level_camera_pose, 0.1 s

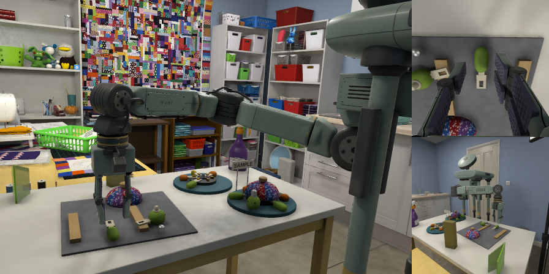R -190 295 657, 0 100 1, -91 0 -42, 40. Base. Camera 365, 1 18 98, 100 -5 0
R452574414500600501409500458040 B500500500

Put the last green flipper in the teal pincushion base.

R452575413500600500409500458040
